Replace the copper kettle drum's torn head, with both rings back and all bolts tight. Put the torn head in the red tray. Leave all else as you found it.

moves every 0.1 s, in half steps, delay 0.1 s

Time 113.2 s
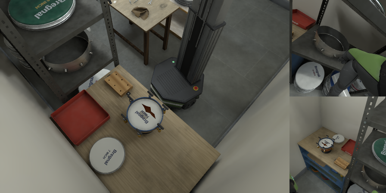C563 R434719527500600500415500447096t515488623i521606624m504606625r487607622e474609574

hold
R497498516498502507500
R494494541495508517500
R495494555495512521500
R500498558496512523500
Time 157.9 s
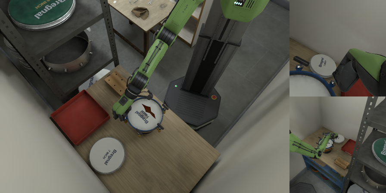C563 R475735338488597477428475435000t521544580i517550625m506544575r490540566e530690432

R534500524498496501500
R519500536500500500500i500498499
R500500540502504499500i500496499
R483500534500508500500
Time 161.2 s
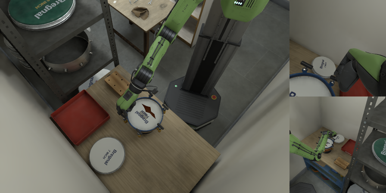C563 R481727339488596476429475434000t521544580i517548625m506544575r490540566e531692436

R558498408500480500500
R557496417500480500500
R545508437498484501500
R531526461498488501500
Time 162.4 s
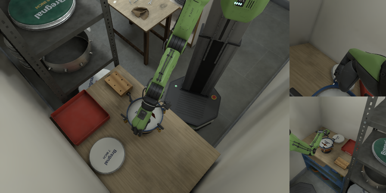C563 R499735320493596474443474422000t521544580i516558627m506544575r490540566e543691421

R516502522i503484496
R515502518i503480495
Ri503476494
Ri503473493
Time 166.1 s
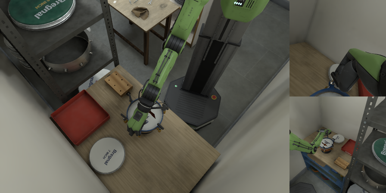C563 R494735318492596475442475423000t521544580i517547624m506544575r490540566e540689418

R534500528500496500500
R516500537500500500500i500501500
R497502539500504500500
R476502534500508500500i500496499
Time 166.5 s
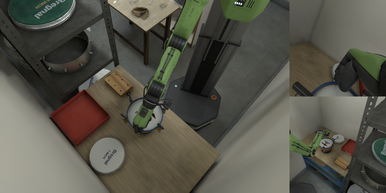C563 R500734323493596474443475422000t521544580i516556627m506544575r490540566e544692423

R461502523500508500500i500494499
R450502508502508499500i500496499
R454500485500506500500i500499500
R474498465500502500500
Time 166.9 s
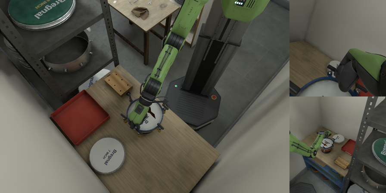C563 R493735327492596475439475425000t521544580i518545623m506544575r490540566e541692426

R499498456500496500500i499504501
R520498461500494500500
R532498476500492500500i499503501
R538498494500492500500i499501501
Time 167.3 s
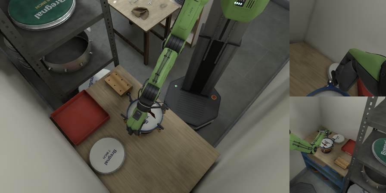C563 R493735319492596475441475423000t521544580i517549625m506544575r490540566e540689418

R539500513500494500500i500498500
R526500531i500499500
R511500541500502500500i500497499
R491502539500506500500
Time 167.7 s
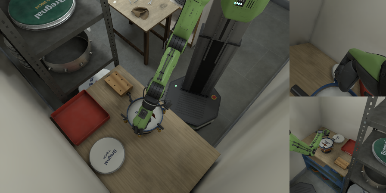C563 R500735322493596474443475422000t521544580i516553626m506544575r490540566e543692421

R473502531500508500500i501495498
R460500513500508500500i500497499
R457500492500506500500
R467500474i500501500
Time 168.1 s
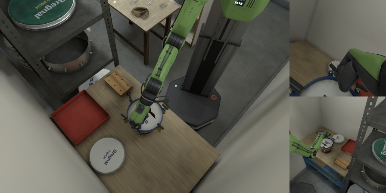C563 R496735327492596475440475424000t521544580i518544623m506544575r490540566e541693426

R484498461
R504498458500496500500i499505502
R521498465500494500500i499506502
R536498481500492500500
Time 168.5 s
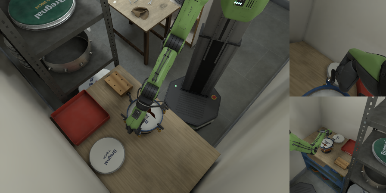C563 R492735321492596475439475424000t521543580i518544623m506544575r490540566e539689419

R542498499498492501500
R537500520
R524500536
R502500542502502499500
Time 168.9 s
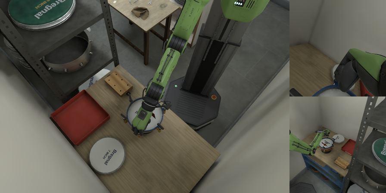C563 R499735321493596474443474422000t521544580i517550625m506544575r490540566e543691420

R484502538502506499500
R468502522500508500500
R460500506500508500500
R461498487500506500500i499503501
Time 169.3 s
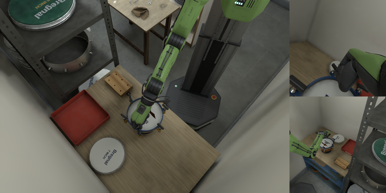C563 R496735327492596475440475424000t521544580i518545624m506544575r490540566e542693426

R472498470
R489498459500498500500i499504501
R510498458500494500500i499505502
R527498469500492500500
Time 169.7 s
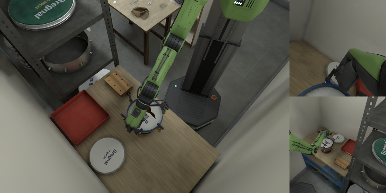C563 R491735321492596475439475424000t521544580i518546624m506544575r490540566e539690420

R538500486498492501500i499505501
R541500506498494501500
R535500526500496500500
R516500537500500500500i499502501
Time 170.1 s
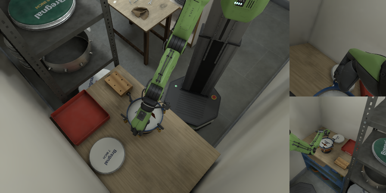C563 R499735320493596474443475422000t521544580i517548625m506544575r490540566e542690419

R497500539500504500500i500502501
R477500530500506500500i500499500
R468500518500508500500
R477502508
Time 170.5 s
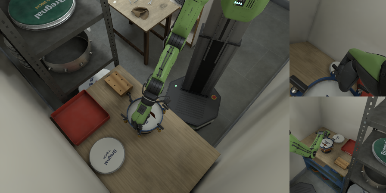C563 R497735327492596474441474423000t521544580i517548625m506544575r490540566e542693426

hold
hold
hold
hold
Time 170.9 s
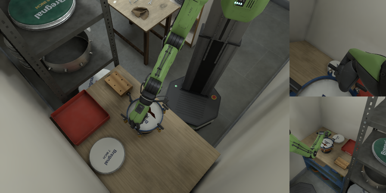C563 R495735328491596474440475424000t521544580i517548624m506544575r490540566e541693427

hold
R497500499
hold
hold
hold
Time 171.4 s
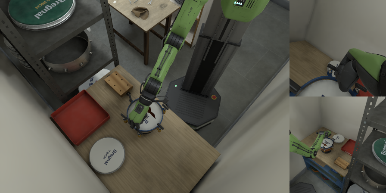C563 R495735327491596474440474424000t521544580i517548624m506544575r490540566e541693427

R500472500500502500500
R508446497
R540452492502494499500
R577476489502486499500
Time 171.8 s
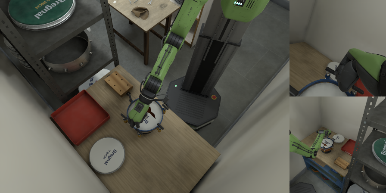C563 R495729327491596474439474425000t521544580i517548624m506544575r490540566e540693427

R601492486500480500500
R605498485500478500500
R585512488500482500500
R559528491500488500500
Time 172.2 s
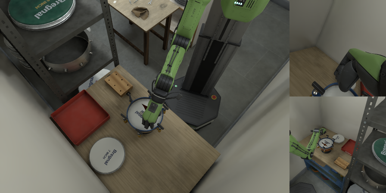C563 R514726325495596474450475417000t521544580i517548624m506544575r490540566e551696427

R531542497500492500500
R513546502
R512530510
R520510518500498500500
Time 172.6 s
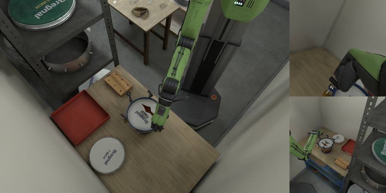C563 R522734324496596474455475414000t521544580i517548624m506544575r490540566e556697427

R521500522
R519500523500498500500
R519502523
R519502523i502488497
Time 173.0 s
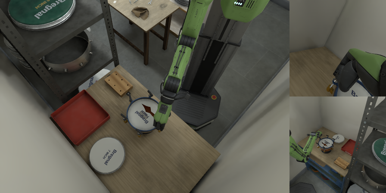C563 R525735327497596473457474414000t521544580i515558627m506544575r490540566e559699432

R518502519i503483496
R516502515i503479495
R516502513i504475494
Ri504473493
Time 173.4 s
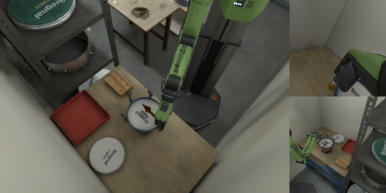C563 R526735329497596473457474414000t521544580i514566628m506544575r490540566e560700434

R514504514502500499500i505471492
Ri505469491
Ri505467490
Ri502468489
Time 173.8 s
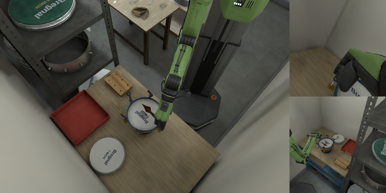C563 R526735329497596473457474414000t521544580i520560628m506544575r490540566e560700434

Ri501481491
R502498499i500495498
R499502498i499504502
R502502499i499506503
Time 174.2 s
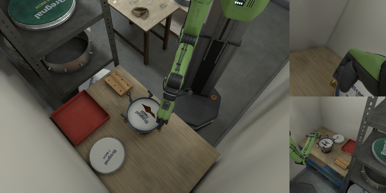C563 R528735331497596473457475413000t521543581i519538621m506544575r490540566e561700435

Ri499505502
R503498503i499504501
R501498502500500500500
hold
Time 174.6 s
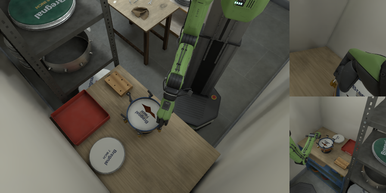C563 R528735331497596473457475413000t521544580i518545623m506544575r490540566e561700435

hold
hold
R499500479500498500500
R496500461
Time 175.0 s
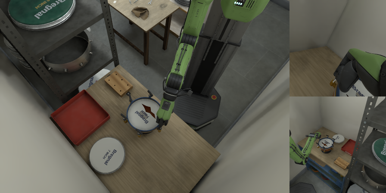C563 R528735331497596473457475413000t521544580i518544623m506544575r490540566e561700435

R488500468500500500500
R481500490500502500500
R491498516
R504498535500502500500
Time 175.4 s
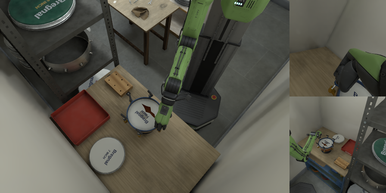C563 R525735326497596474457475413000t521544580i518544623m506544575r490540566e559699430

R500500540500504500500
R483500534500506500500
R467502521500508500500i500502501
R459502504500508500500
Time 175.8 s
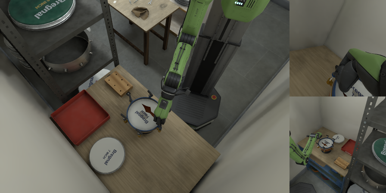C563 R524735333496596474454475415000t521543580i518544623m506544575r490540566e559700436

R462500484500506500500
R474498469i499505502
R494498460500498500500
R511500460500494500500i498507502
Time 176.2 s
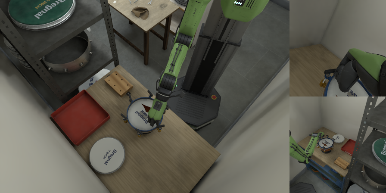C563 R517735330496596474451475416000t521544580i518545624m506544575r490540566e554699434

R528500473500492500500i498506502
R538498488500492500500i499506502
R539500509500494500500i499504501
R531500527500496500500
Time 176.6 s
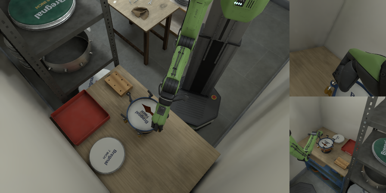C563 R523735325497596474455475414000t521544580i516553626m506544575r490540566e557698429

R516500537500500500500i499500500
R497500539500504500500i500496499
R476502534500506500500
R462502525500508500500i501491498
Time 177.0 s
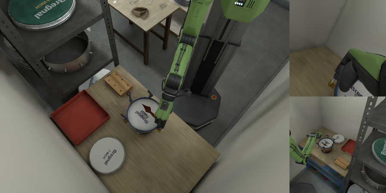C563 R526735331497596473455475414000t521544580i516558627m506544575r490540566e560700435

R448502510503508501500i500493498
R439502497503508501500i499493498
R445504488i499495498
R455504482501500502500i499498499
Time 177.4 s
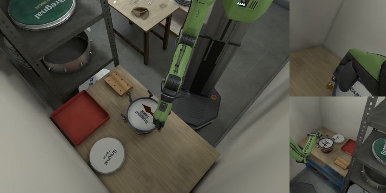C563 R524734328497596473452475416000t521544580i519543623m506544575r490540566e557699434

R473504484501496504500i499502501
R494502489501494504500
R513500502501492502500i497509505
R527502516i497509504
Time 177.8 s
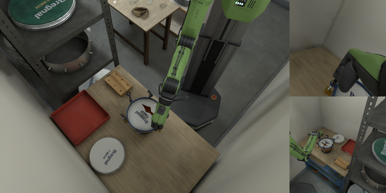C563 R522735325496596473454475415000t521543581i518541622m506544575r490540566e556698429

R527502528500496500500i497508502
R518500536
R495500534500502500500i498503501
R474500529502506499500i499496499
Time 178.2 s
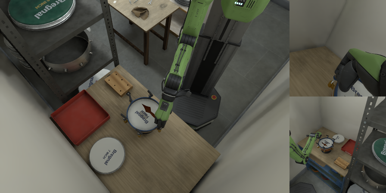C563 R526735331497596473456474414000t521544580i516555626m506544575r490540566e560700434

R457502516502508499500
R443502506501508502500i500495498
R451498484500506500500i499501500
R476498464500502500500i499502501
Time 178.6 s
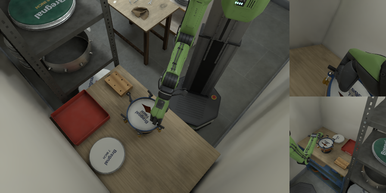C563 R519735333495596474452475416000t521544580i518544623m506544575r490540566e556700436

R505500456500498500500i498503501
R524500461500494500500
R536498481500492500500i498504501
R539498503500492500500i498504501
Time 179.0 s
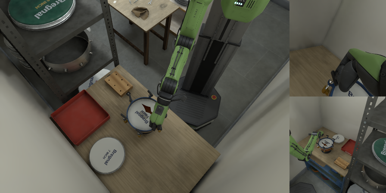C563 R520735325496596474454475415000t521544580i517546624m506544575r490540566e555698429

R532500524i498505501
R521500535
R504502539500502500500
R484502538500506500500i499499499
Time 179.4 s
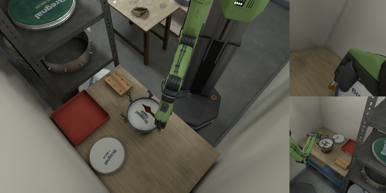C563 R526735329497596473456475414000t521544580i517551625m506544575r490540566e559699433

R467500527500508500500
R457500509500508500500i499501500
R458500485500506500500
R471500468
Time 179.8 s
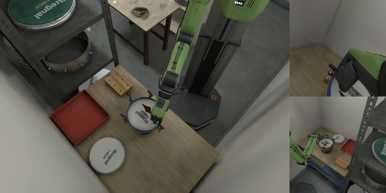C563 R520735334496596474452475416000t521544580i518545623m506544575r490540566e556700437

R491500458500498500500i498504501
R511498460500496500500i498505501
R528498471500492500500
R538498486500492500500i498505502
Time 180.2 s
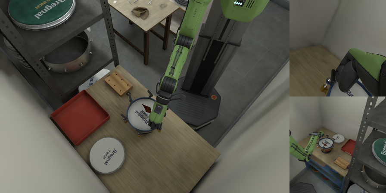C563 R519735326496596474453475415000t521544580i517546624m506544575r490540566e555698430

R539500509500494500500i498506502
R532500529500496500500
R516500539500500500500i498501500
R498502541500504500500
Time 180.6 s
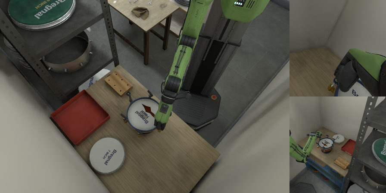C563 R526735328497596473456475414000t521544580i516556627m506544575r490540566e559699431

R476502534500506500500i499496499
R464502524500508500500i499496499
R462502518i500496499
R477500506i499498499
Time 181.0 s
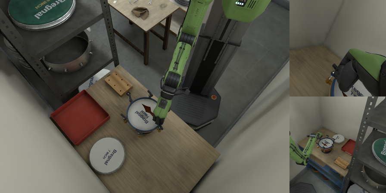C563 R523735334496596474453475416000t521544580i517549625m506544575r490540566e558700437

hold
R502500495i499500500
R503496497i499502501
R500474500500500500500i499502501
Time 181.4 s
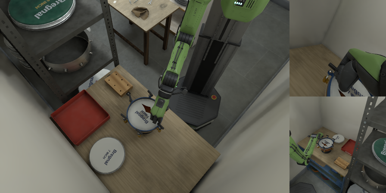C563 R521735334496596473452475416000t521544580i517546624m506544575r490540566e556700438

R498454505
R508456523i499502500
R525470544i500501500
R536484563
